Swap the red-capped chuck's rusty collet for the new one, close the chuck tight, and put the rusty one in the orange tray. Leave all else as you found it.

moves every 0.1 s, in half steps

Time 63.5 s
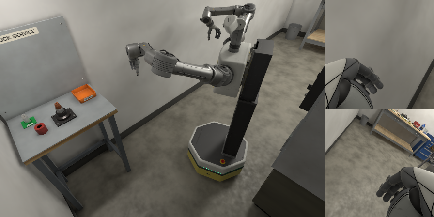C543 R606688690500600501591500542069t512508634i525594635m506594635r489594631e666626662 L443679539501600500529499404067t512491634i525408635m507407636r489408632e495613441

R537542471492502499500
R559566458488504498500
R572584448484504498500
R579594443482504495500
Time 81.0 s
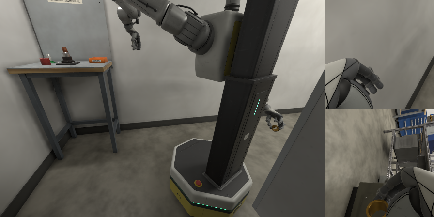C525 R714635455476571433594500467033t515527634i525575635m506577635r489547560e698519526 L448501532501600499473499404067t512491634i525408635m507407636r489408632e439437421

R500462500t501536486e497462499 L500460496e499458503
R499468498t501536486e497468499 L499468498e499462503
R499474498t501536486e499474498 L499476498e500472504
R500482500t501536486e500482500 L499482498e499482503
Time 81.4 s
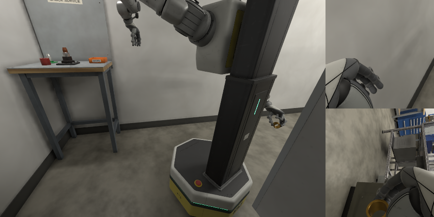C525 R714629455476571433594500467033t515527634i525575635m506577635r489547560e697512525 L448495531501600499473499404067t512491634i525408635m507407636r489408632e439429422

R500488500t501536486
Rt500536486
Rt500536486
Rt500536486
Rt500536486
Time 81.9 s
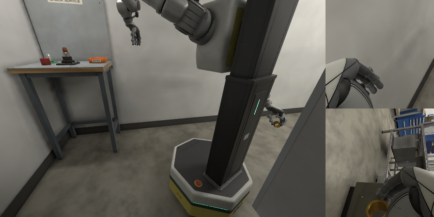C525 R714627455476571433594500467033t515527634i525575635m506577635r489547560e697511526 L448493532501600499473499404067t512491634i525408635m507407636r489408632e438428422

Rt500536486 L500496496
Rt500536486 B501501500
Rt500536486 B503505500
Rt500536486 B507511500
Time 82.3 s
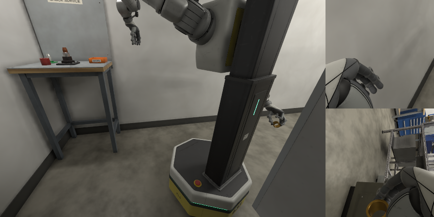C525 R712628455476571433594501467033t515527634i525575635m506577635r489547560e696511526 L447493531500600499473499404067t512491634i525408635m507407636r489408632e438428421

Rt500536486 L495500498 B512518500
Rt500536486 B516524500
Rt500536486 B520531500
Rt500536486 B524537501
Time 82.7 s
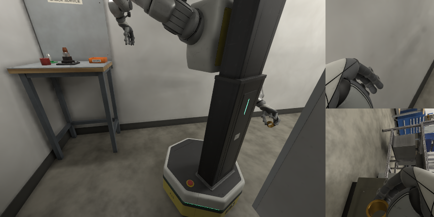C525 R699627455476571433594500467033t515527634i525575635m506577635r489547560e685511526 L433493532500600499473499404067t512491634i525408635m507407636r489408632e426428422

Rt500536486 B528542501
Rt500536486 B531546501
Rt500536486 B533551500
Rt500536486 B536554500
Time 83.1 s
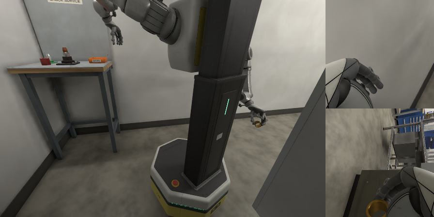C525 R678627456477571433594500467033t515527634i525575635m506577635r489547560e661511526 L412493532500600499473499404067t512491634i525408635m507407636r489408632e403428422

Rt500536486 B538557501
Rt500536486 B539559501
Rt500536486 B540561501
Rt500536486 B540562501
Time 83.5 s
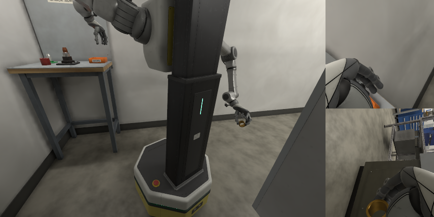C525 R644627456477571433595500467033t515527634i525575635m506577635r489547560e631511527 L378493532501600499473499404067t512491634i525408635m507407636r489408632e373428422

Rt500536486 B540561501
Rt499536486 B540560500
Rt499536486 B539559500
Rt499536486 B537556501
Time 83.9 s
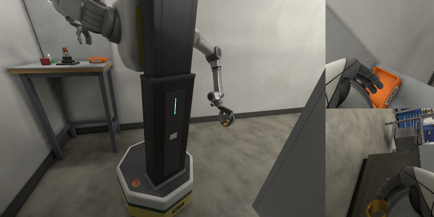C525 R614627457477571433595500467033t515527634i525575635m506577635r489547560e600511527 L347493532501600499473499404067t512491634i525408635m507407636r489408632e342428422

Rt499536486 B535553501
Rt499536486 B532549501
Rt499536486 B529545500
Rt499536486m500481493 B526540500
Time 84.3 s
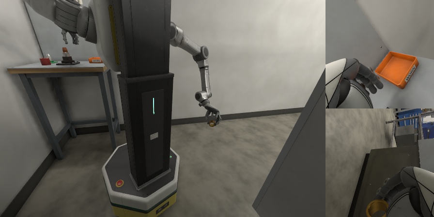C525 R589627457477571433595500468033t515527634i525575635m506577635r489547560e575511527 L323493531501600499473500404067t512491634i525408635m507407636r489408632e317428421

Rt499536486 B523535500
Rt499536486 B519528501
Rt499536486 B515522501
Rt499536486 B510515500
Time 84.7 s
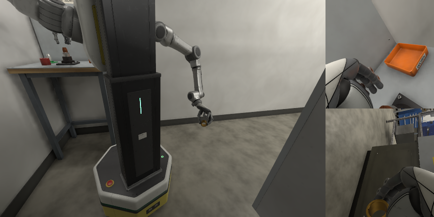C525 R576627457477571433595500468033t515527634i526575635m507577635r489547560e560511528 L309493531501600499474500404067t512491634i525408635m507407636r489408632e302428421

Rt499536486 B505508500
Rt499536486
Rt499536486
Rt499536486
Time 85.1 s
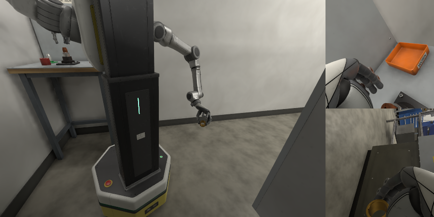C525 R575627457477571433595500468033t515527634i526575635m507577635r489547560e557511528 L308493531500600499474500404067t512491634i525408635m507407636r489408632e300428421

Rt499536486
Rt499536486
Rt499536486
Rt499536486
Rt499536486
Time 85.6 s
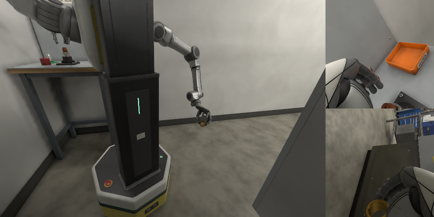C525 R575627457477571433595500468033t515527634i526575635m507577635r489547560e557511528 L308493531501600499474499404067t512491634i525408635m507407636r489408632e300428421

Rt499536486
Rt499536486
R498496501t499536486 L499500498t500498500i500502500m500502500r500501500
R492482517501498502500t499536486 L495516504t501494500i500505500m500505499r500505500
R483462536502496505500t499536486 L492536510t501491500i500509500m500508499r500508500
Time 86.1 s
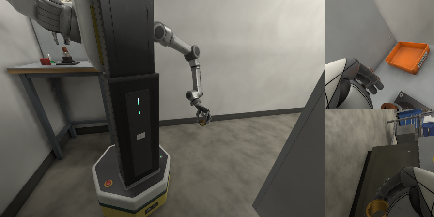C525 R574625460477571433595501469033t515527634i526575635m507577635r489547560e557509529 L308495532501600499474499404061t512487634i525411635m507411635r489410632e299428422

R471440562506490513500t499536486 L492548512t502489500i500510500m500510500r500510500
R461422579509482520500t499536486 L494550507t502489500i500511500m500511500r500511500
R457412590512478525500t499536486 L496540502t501491500i500511500m500511500r500511500
R457410590511476528500t499536486 L498528496t501492500i500511500m500511500r500511500
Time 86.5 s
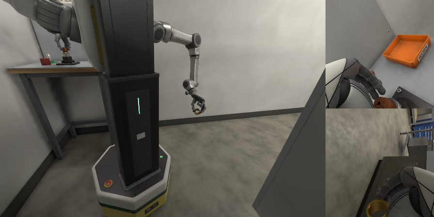C525 R565609477475572435597518482033t515527634i526575635m507577635r489547560e559489535 L306505534501600499474499404035t514475634i525424635m507424635r489424632e298432426

R458410592511476530500t499536486 L500514496503502501500t501492500i500511500m500511500r500511500
R456410592511474530500t499536486 L500504496503504501500t501492500i500505500m500504500r500506500
R455408593513474529500t499536486 L501500497500506500500t499503500i500501500m500505500r500505499e501500506
R455408593513476529500t499536486i498483495 L499500498500506500500t501490498i499507498m500503499r500504499
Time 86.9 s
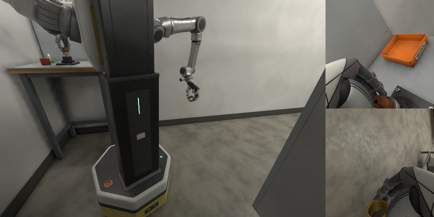C525 R556590497473573437592538504033t515527634i526575635m507577635r489547560e561462530 L307506534500600500470500404027t515473634i525430636m507430636r489432631e298433426

R456408592513476529500t499536486 L499498498500504500500t502475492i498515495m499508497
R456408592514474531500t499536486 L498492496500502500500t504461485i497521492m499510496r500502500
R453408590514474531500t499536486 L498470496t504463485m499510496
R448408588516476530500t499536485e504438432 L502446499t504463484i497523491m500513495r500502500
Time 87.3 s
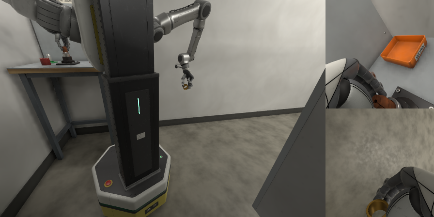C525 R546571517469573439580555525033t515527634i526575635m507577635r489547560e563442517 L306503534500600499469500405023t515470634i524430635m506431636r489435631e298433426

R439408583515476528500t499536486e506452436 L522430514500504500500t504464485i498524491
R432410577515474528500t499536486 L543426531500510500500t504464486r500502500
R422412571515474528500t499535486 L569452554500518500500t503466486e522484563
R415412565516476530500t499535486 L584488569500526500500t503468488i497522492m500513495e523500584
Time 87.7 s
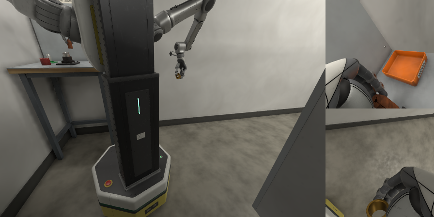C525 R530552533467573441562564545033t515527634i526575635m507577635r489547560e564433504 L317492543500600499460499408023t515469634i526431636m506430636r489437631e301429432

R406414554516476530500t499535486 L593506574500530500500t502470489i497521493m500512495e524512597
R400416546518474529500t499535487m499481494 L593508574502532499500t502472490i497519493e527520598
R392420534517474527500t499535486 L592512572502532499500t502474491m500511496e533526597
R386422525517474527500t499535486m499480493 L591516570502530499500t501475492i497517494e538534599
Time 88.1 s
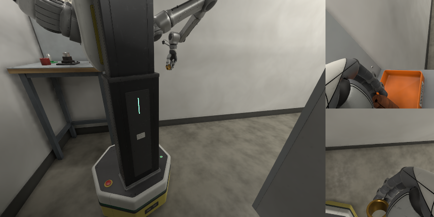C525 R509535542464574443538568563033t515527633i526575635m507578635r489547560e565432499 L336495560500600499440499420023t515470634i526431636m507430636r489437631e307432453

R382428516517474527500t499535486 L582532564502528499500t501476492m499510496e537542591
R380432511518474529500t499534487 L569548554502524499500t501476492e534546579
R376434504518476529500t499534487 L551550539502514499500t501476492i497516495e527540560
R374436498517476527500t499534487m499481493 L536538525t502475492i497517494m500510496e520526539
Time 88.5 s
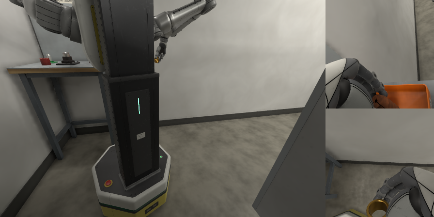C525 R483522544460574445512563576033t515527633i526575635m507577635r489547560e566435502 L350505571500600499429499429023t515470634i526431636m506431636r489437631e314441469

R372440494519474527500t499534487 L518518511503500501500t502474491i497518494
R370446493519474527500t499533487 Lt502474491
R368452490519474527500t498533487 Lt502474491
R365458489519474527500t499534487 Lt502474491
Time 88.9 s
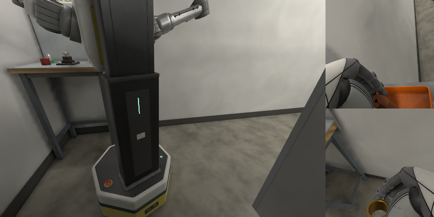C525 R456511543458574447486552584033t515527633i526575635m507577635r489547560e562441516 L351507572500600499429499429023t515470634i526431636m506431636r489437631e315442472

R364468485519474527500t499535487m500480493 Lt502474491
R363474483520474528500t499535486 Lt501474491
R362482477520476528500t499535486 Lt501474492
R360490473521476526500t499535487e398538619 L500496496t501474492
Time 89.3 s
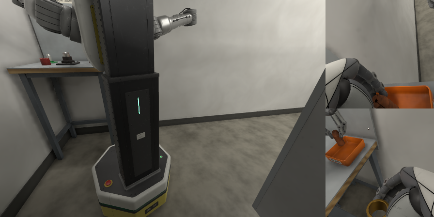C525 R428507539454573449462535585033t515527633i526575635m508577635r489547560e550449540 L351507572500600499429499429023t515470634i526431636m506431636r489437631e315442472

R361498471521474526500t499535487 Lt501474492
R362504468522474525500t499535487 Lt501474491i497517494
R364510467522476525500t499535487 Lt501475491
R363510465522476523500t499535487 Lt501476492m500509496
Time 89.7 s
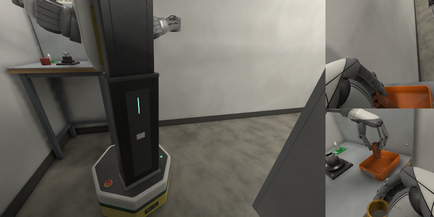C525 R399509533452573451441514580033t515527633i526575635m508577635r489547560e524457561 L351507572500600499429499429023t515470634i526431636m506431636r489437631e315442472

R371512467518478520500t499534487 Lt501475492
R378510470515484518500t499534487e371544545 Lt501475491
R402508474510490513500t499534487 Lt501474491
R429506480506496508500t499535487 Lt501474491m500510496
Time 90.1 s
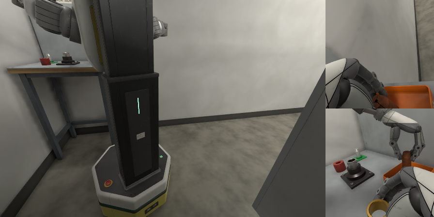C525 R376511528450572452432501573033t515527633i526575635m508577635r489547560e498466571 L351507572500600499429500429023t515470634i526431636m506431636r489437631e315442471

R461502487t499535487 Lt501474491i497518493
R486500493t499534487i498484496 Lt501474491
Rt499534487 Lt501474491
Rt499534487 Lt501473491
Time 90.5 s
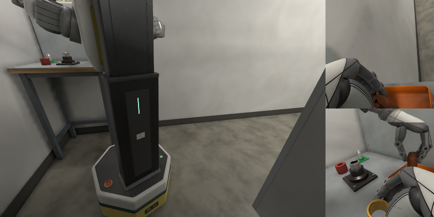C525 R373512527449572453432500573033t515527633i527575635m508577635r489547560e493468572 L351507572500600499429500429023t515470634i526432636m506431635r489437631e315442471

Rt499534487m498481493 Lt501473490
Rt499534487 Lt501473490
R498498496t499534488 L498496496t501473490
Rt499533488 L498496495t501473490
